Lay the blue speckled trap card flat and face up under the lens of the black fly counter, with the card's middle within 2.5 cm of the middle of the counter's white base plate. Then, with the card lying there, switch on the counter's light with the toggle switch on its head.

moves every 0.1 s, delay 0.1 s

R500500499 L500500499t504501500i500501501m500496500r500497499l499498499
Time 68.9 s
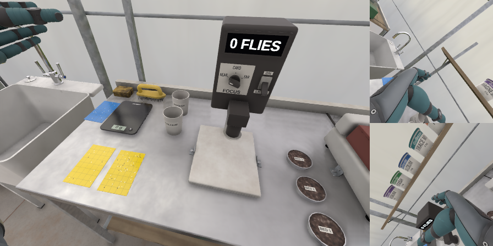C543 R579497305417502555555519582096t515488623i521606624m504606625r487607622l472604602e609556240 L442510327566499575575497434096t515512623i521394624m504394625r487393622l472396602e400571279

Lt516502499i500499500m500487497r498486494l497495497
Lt516502499i500501500m500487496r498486494
L499499498t515501499i500503501m500489497r498487494l498495496
R499499498 Lt513501498m500493498l498495496
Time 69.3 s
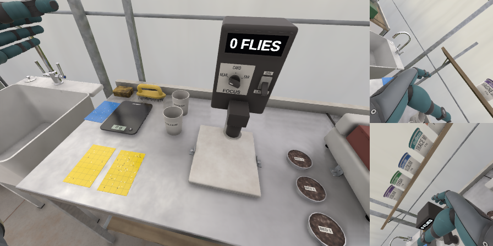C543 R579497306417502555555519582096t515488623i521606624m504606625r487607622l472604602e609556240 L442510327566499575575497434096t528513623i521395624m504383623r486382617l469392600e400570279

Lt514500497i500503500m500495499
Lt515500497i500501500
Lt514499496i500502500r500499500l499496497
Lt512499496i500502500m500499500
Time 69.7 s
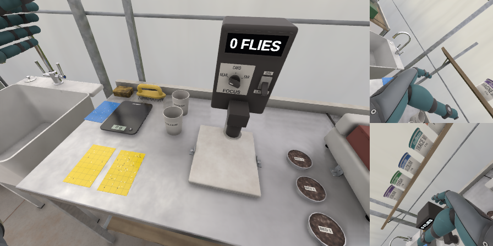C543 R578497305417502555555519582096t515488623i521606624m504606625r487607622l472604602e609556241 L442510327566499575575497434096t547514619i521399625m504376621r485376614l468389598e400570279

Lt512499496l500498498
Lt509500497i500501500
Lt510500496
Lt513498494
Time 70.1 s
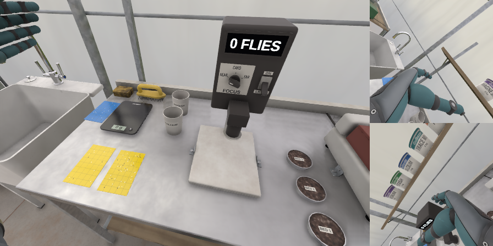C543 R578497305417502555555519582096t515488623i521606624m504606625r487607622l472604602e609556241 L442510327566499575575497434096t562513615i521401625m504375621r485375614l468387596e400570279

Lt514498493
Lt514497492
Lt513497492
L499500498t512497492
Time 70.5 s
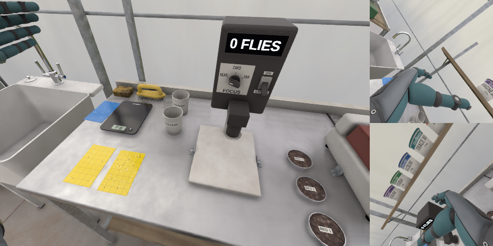C543 R578497305417502555555519582096t515488623i521606624m504606625r487607622l472604602e609556241 L442510327566499575575497434096t576511607i521401625m504375621r485375614l468387595e400570279

Lt511497492
L500500498t511496490
Lt511496490
Lt510496491
